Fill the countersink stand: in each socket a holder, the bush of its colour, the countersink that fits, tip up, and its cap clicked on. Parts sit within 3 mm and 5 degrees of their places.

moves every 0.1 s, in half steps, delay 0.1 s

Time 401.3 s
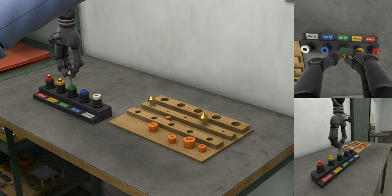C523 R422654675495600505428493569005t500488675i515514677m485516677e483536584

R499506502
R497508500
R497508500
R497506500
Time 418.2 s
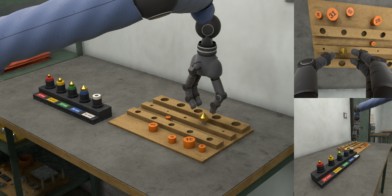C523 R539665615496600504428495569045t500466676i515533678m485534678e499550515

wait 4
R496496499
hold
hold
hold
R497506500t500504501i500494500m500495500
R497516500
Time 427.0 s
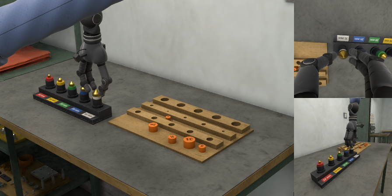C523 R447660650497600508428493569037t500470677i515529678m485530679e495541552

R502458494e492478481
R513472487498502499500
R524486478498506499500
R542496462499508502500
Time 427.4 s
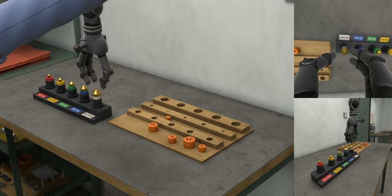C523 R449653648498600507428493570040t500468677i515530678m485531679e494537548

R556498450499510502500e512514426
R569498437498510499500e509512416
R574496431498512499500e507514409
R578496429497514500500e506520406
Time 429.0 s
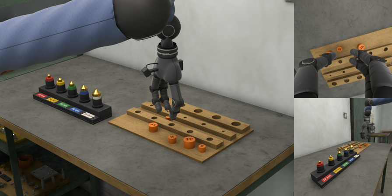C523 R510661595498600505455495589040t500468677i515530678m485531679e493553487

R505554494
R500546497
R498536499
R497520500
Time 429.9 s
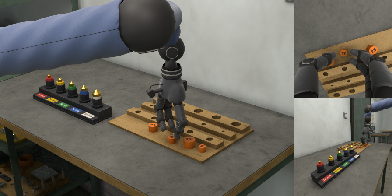C523 R511675593498600504456496590040t500468677i515530678m485531679e495560487

hold
R496504499t500505500i500495500m500494499
R496510499
R497518500t500505500m500494500
R497520500t500505500i500495500m500495500
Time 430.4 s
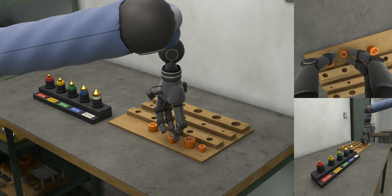C523 R511676593498600504456496590031t500472677i515526678m485526678e496561487

R497518500t500505500i500495500m500495500
R497512500t500505500m500495500
R497506500t500505500i500495500m500495500e500498503
Rt500505500i500495500m500495500e500498500
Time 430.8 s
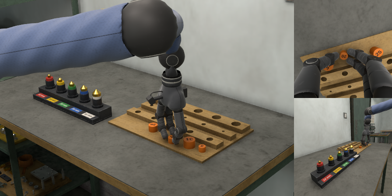C523 R511681593498600504456496590021t500478677i515522678m485521678e496563487

Rt500505500m500495500
R496498499t500501500i500499500m500499500
Rt500504498i500498499m500497498
Rt500508497i500495498m500494498
Rt500510496i500493497m500492497
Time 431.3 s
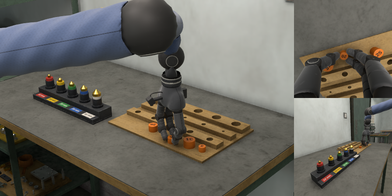C523 R511681593499600504456496590017t500480677i515519678m485519679e496562488

R497494500
R497486500t500510496i500493497m500491497
R495470504i500493498
R490454507
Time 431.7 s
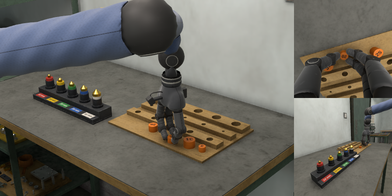C523 R511680593498600504456496590015t500481676i515518677m485519678e496562487

R479438517500498500500
R469430527e496468515
R455424541500496500500e497458530
R443424552499494502500e498454542
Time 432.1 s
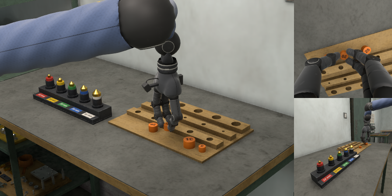C523 R508669596499600505455495589014t500481676i515518678m485518678e495557488

R431432560499492502500
R426446564499492502500
R422462569500490500500e504468566
R421480570500490500500e505472572
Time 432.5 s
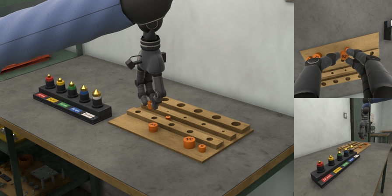C523 R495655608498600504451496587014t500481676i515518678m485518678e495547499

R422492571500492500500e507480576
R424496570500492503500e506488578
R422498569500492503500e504488576
R419498569502490501500e502490580
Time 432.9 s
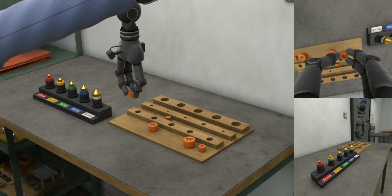C523 R479652623499600503445496584014t500481676i515518678m485518678e496541516

R421496570502490501500e498488582
R422498569502492501500
R421498570502492501500
R422498569500492500500e492496590
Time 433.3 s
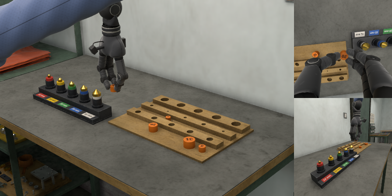C523 R463653637498600503440496580014t500481676i515518678m485518678e495538535

R422498569500490500500e486490587
R422496569502490501500e481492587
R421496570502492501500e481496587
R422496569502492501500e479498587
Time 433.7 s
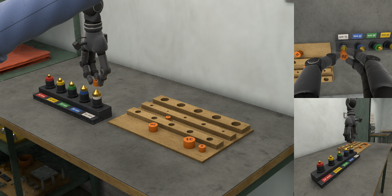C523 R447653652498600503435497576014t500481676i515518678m485518678e491535555

R424500565502492501500e475500584
R426498564502492501500e473502580
R433496557502492501500e474502573
R443498547500494500500e476502560
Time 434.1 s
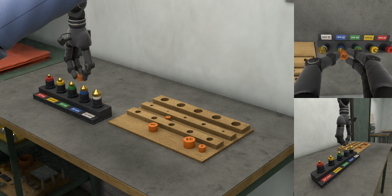C523 R431653666497600503431496572014t500481676i515518678m485518678e485533575

R458500535502496501500e483502542
R472504524e492508527
R486506512502498501500e499512514
R492510504e502512507
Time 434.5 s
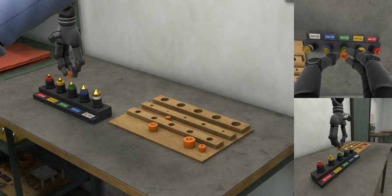C523 R422653675497600503428496570014t500481676i515518678m485518678e481533585

R496510502e505514504
R496508502
R497506500
hold
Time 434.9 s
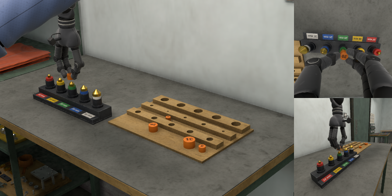C523 R422655675497600503428495569014t500481676i515518678m485518678e481535587

hold
R497498500
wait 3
R497502500t500512496i500491497m500489496
R499506502t500520491i500484494m500482493
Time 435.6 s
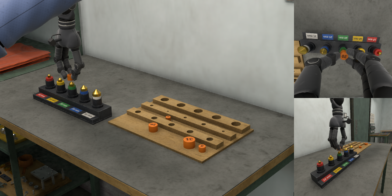C523 R422656675496600503428495569014t500481676i515518678m485518678e481535587

R499510502t500527487i500478491m500477490
R499512502t500527486
R497514500t500527486m500477490
R496514502i500478490
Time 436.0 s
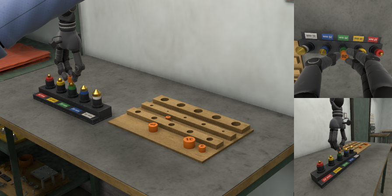C523 R422658675496600503428495569012t500482676i515518678m485517677e482537587

R496514502
R497510500
R497510500
R497508500
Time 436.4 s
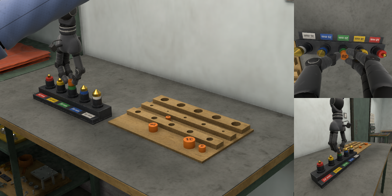C523 R422661676496600503428495569012t500483676i515518677m485517677e482539589

R497512500
R497516500
R497516500
R497518500
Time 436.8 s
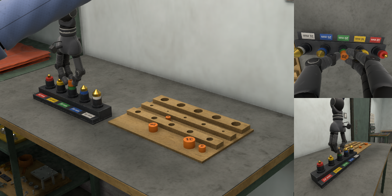C523 R422663676496600503428495569011t500483675i515517677m485516677e483540589

hold
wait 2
R497508500t500514494i500489496m500489496
R497502500t500501500i500499500m500500501
R497500500t500499500i500501500m500501500
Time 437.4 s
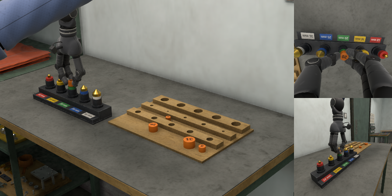C523 R422663676496600504428495569012t500482675i515517676m485516677e483541589

R497498500500500497500t500498500i500502500m500503500
R497494500t500497500i500503500m500503500
R497486498t500492500i500508500m500510500
R497468498t500485500i500515501m500517500e496480489
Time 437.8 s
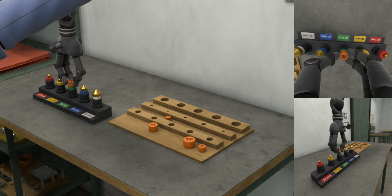C523 R422663676497600503428496569018t500479676i515520677m485519677e482540589

R500456497i500512501m500513500e495472484
R505456494t500492501i500507501e499476479
R514468488m500502501e506486472
R531482473e517496458
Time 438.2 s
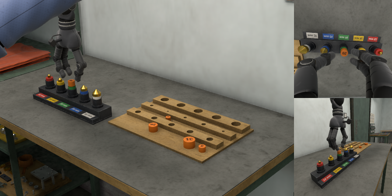C523 R423655675497600504428496569045t500465676i515533678m485533677e481535586

R549492459e527502442
R564496446e533506424
R573498438e533508414
R581498431e533508404
